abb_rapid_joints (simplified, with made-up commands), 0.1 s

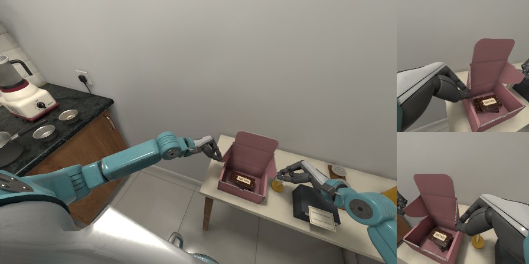R joints 23 37 -35 101 58 -42 38, 478 -109 961, -6 71 -71, 100 8 0, 0, tips 12 40 124, 17 48 125, 6 44 66. L joints 16 39 -36 110 37 -40 62, 460 112 953, 5 -70 -71, -100 -8 1, 0, tips 13 -40 125, 17 -49 125, 6 -44 69. Torso joints 412. Base. Camera 109 35 1469, 62 30 -73, 43 -90 0
T_ROB_R: MoveAbsJ [22.6,36.9,-34.7,101.2,57.9,-41.9,38.5], v10, fine, tool0;
T_ROB_R: g_MoveTo 0.0;
T_ROB_R: Set_thumb [12.0,39.7,124.0];
T_ROB_R: Set_index [17.2,48.2,124.7];
T_ROB_R: Set_middle [6.2,43.8,66.1];
T_ROB_L: MoveAbsJ [16.4,38.9,-35.9,109.7,37.2,-39.9,61.7], v10, fine, tool0;
T_ROB_L: g_MoveTo 0.0;
T_ROB_L: Set_thumb [12.5,-40.4,124.7];
T_ROB_L: Set_index [17.1,-48.5,124.8];
T_ROB_L: Set_middle [6.3,-43.6,68.6];
Set_torso [412.1];
Set_base [0.0,0.0,0.0];

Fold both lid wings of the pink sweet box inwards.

T_ROB_R: MoveAbsJ [21.8,34.5,-35.3,103.2,52.7,-43.0,42.2], v200, fine, tool0;
T_ROB_R: Set_thumb [16.0,47.7,122.0];
T_ROB_R: Set_index [18.2,43.2,122.7];
T_ROB_R: Set_middle [6.2,43.8,67.4];
T_ROB_L: MoveAbsJ [16.1,35.3,-36.4,110.3,32.9,-42.2,63.4], v200, fine, tool0;
T_ROB_L: Set_thumb [15.5,-43.4,123.7];
T_ROB_L: Set_index [17.1,-49.6,124.8];
T_ROB_L: Set_middle [6.3,-43.5,70.6];
Set_base [0.2,0.1,0.0];
